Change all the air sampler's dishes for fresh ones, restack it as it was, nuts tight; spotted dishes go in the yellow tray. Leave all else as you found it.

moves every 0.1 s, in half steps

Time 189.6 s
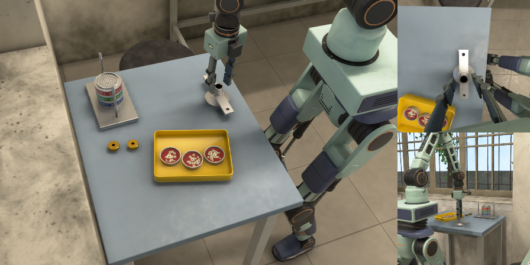C551 R530713469500600500580500560048e568564465

R500510500
R500510500
R500510500
R500510500
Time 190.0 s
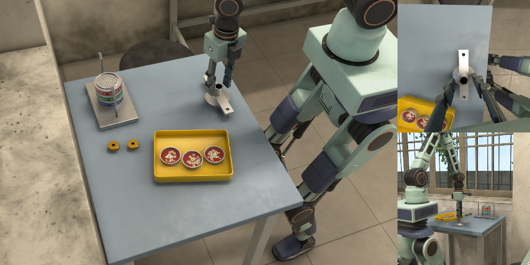C551 R530716469500600500580500560048e566565465

R500510500
R500508500
hold
hold
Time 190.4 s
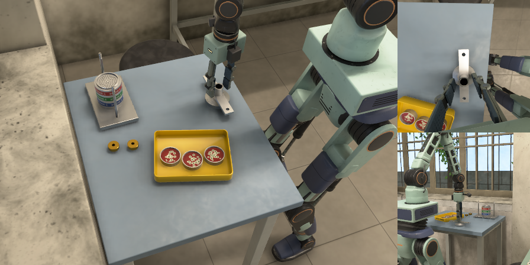C551 R530717469500600500580500560048e565566465

R500500500500498500469
hold
R500500500500500500500
hold
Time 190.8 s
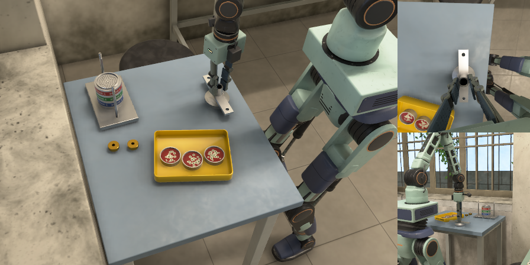C551 R530717469500600500579500561027e565566465

hold
hold
hold
hold
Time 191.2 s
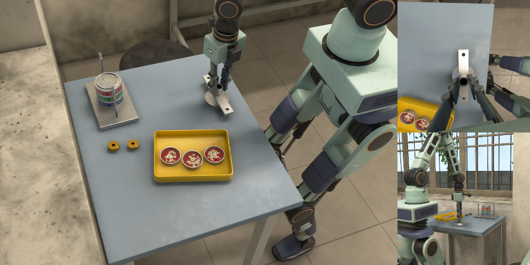C551 R530717469500600500579500561026e565566465

R500484500
R494468500
R472452498
R445444495
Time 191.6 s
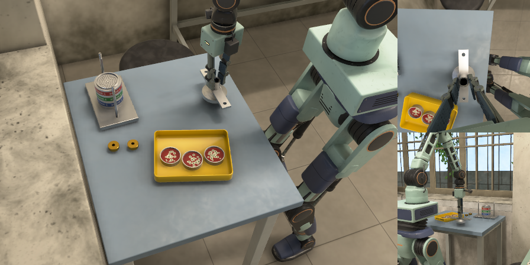C551 R526709469500600500579500561026e569564465

R421446492
R406452490
R400458489
R400460489
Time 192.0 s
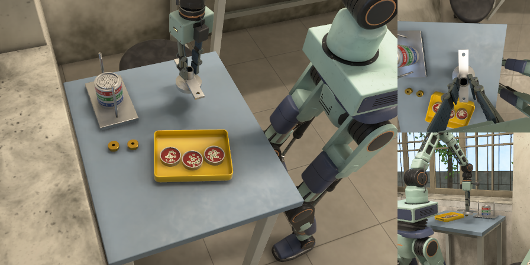C551 R505699466501600500579499561026e567565463

R400462489e463524500
R399460490
R399460490
R399460488
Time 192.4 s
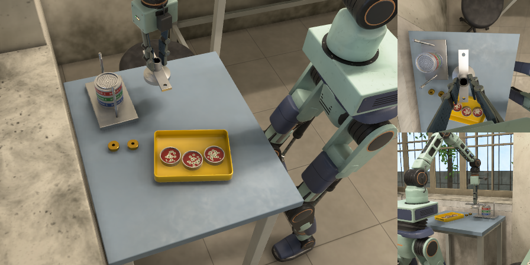C551 R483690464501600500579499561026e558572463

R399460488
R397460489
R396468490
R401478491
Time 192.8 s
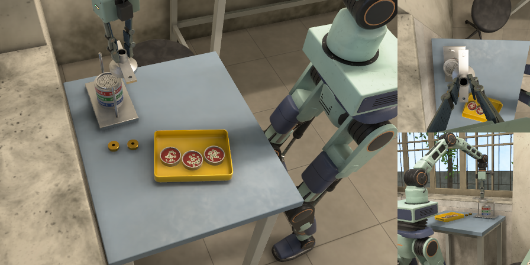C551 R461683462501600500579499561026e545583462

R425500491
R455520494
R479520497
R493512501
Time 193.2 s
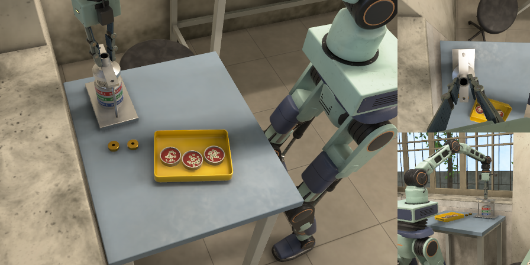C551 R453686461501600500579500561026e537594462

hold
R500500500
hold
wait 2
R500502500
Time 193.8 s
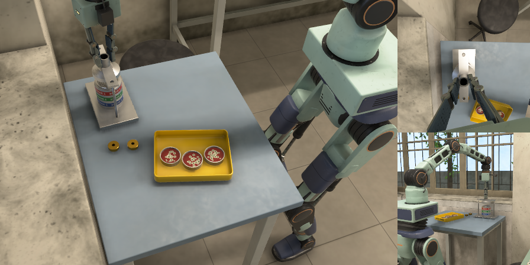C551 R452687461500600500579500561026e537594462

R500506500
R501508502
R501510502
R500510500
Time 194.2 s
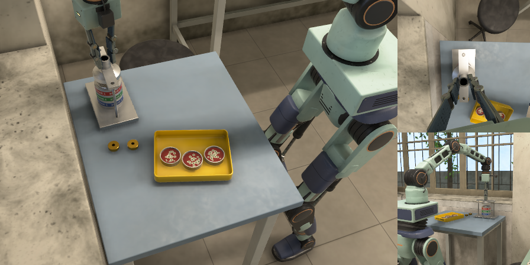C551 R452689461500600500579500561026e537595462

R499510498
R502508499
R502508499
R500508500
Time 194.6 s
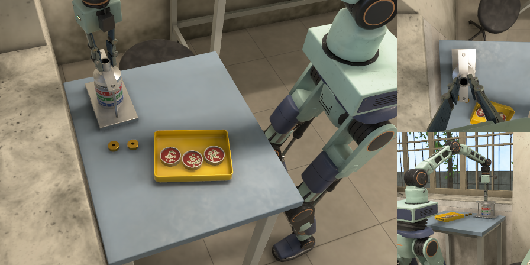C551 R452691461500600500579500561026e537595462

R500510500
R500510500
R500510500
R500508500
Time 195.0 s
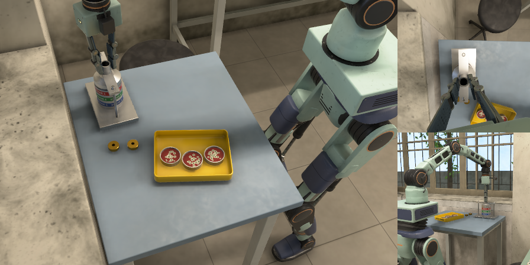C551 R452693461500600500579500561026e536596462

R500508500
R501506502
R501504502
R500500500
